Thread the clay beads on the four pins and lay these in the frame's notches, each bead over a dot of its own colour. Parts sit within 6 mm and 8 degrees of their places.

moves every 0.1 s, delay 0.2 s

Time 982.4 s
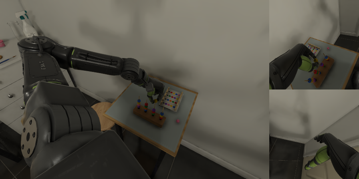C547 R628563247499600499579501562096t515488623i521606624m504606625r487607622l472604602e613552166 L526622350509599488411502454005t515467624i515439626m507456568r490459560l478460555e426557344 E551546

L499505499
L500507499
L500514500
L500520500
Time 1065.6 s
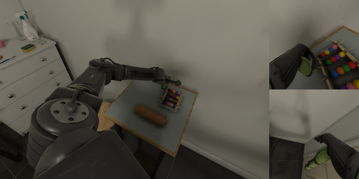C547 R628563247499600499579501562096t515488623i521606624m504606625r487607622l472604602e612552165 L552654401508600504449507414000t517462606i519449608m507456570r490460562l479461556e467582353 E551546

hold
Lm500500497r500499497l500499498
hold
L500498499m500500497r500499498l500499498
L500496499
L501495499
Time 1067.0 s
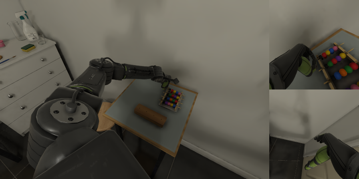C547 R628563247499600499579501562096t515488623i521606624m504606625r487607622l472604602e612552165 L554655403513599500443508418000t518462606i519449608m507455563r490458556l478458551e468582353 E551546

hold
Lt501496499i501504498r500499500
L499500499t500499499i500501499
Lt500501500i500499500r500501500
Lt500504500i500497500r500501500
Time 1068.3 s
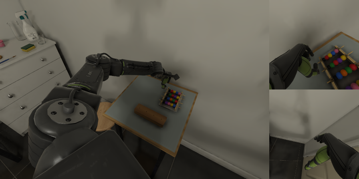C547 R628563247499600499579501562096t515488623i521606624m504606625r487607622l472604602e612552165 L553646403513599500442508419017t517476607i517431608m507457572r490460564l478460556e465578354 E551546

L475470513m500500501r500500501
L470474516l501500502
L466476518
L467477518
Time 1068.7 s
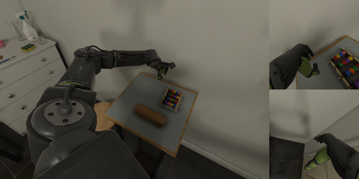C547 R628563247499600499579501562096t515488623i521606624m504606625r487607622l472604602e612552165 L543631409513599500442508419017t517476606i517431608m506457574r490460566l478460558e455570355 E551546

L472481515l500501501
L479486511
L489492506
hold
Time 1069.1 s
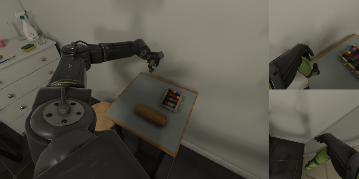C547 R628563247499600499579501562096t515488623i521606624m504606625r487607622l472604602e612552165 L531623416513599500442508419017t517476606i517431608m506457574r490460566l479461560e448566353 E551546

hold
hold
hold
hold
L499498498
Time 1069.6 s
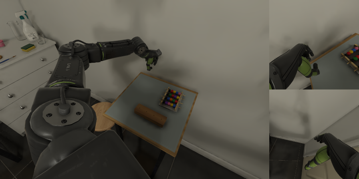C547 R628563247499600499579501562096t515488623i521606624m504606625r487607622l472604602e612552165 L530623417513599500442508419017t517476606i517431608m506457574r490460566l478461560e447566353 E551546

hold
hold
hold
hold
hold
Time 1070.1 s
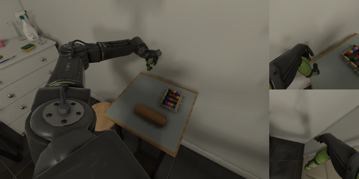C547 R628563247499600499579501562096t515488623i521606624m504606625r487607622l472604602e612552165 L530623416513599500442508419017t517476606i517431608m506457574r490460566l478461560e447566353 E551546

hold
hold
hold
hold
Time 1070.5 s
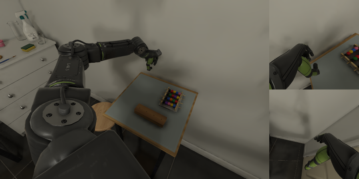C547 R628563247499600499579501562096t515488623i521606624m504606625r487607622l472604602e612552165 L530623416513599500442508419017t517476606i517431608m506457574r490460566l478461560e447566353 E551546

hold
hold
hold
hold
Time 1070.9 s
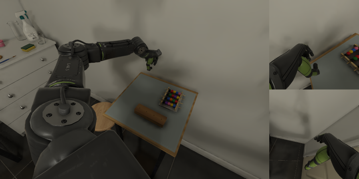C547 R628563247499600499579501562096t515488623i521606624m504606625r487607622l472604602e612552165 L530623416513599500442508419017t517476606i517431608m506457574r490460566l478461560e447566353 E551546

done
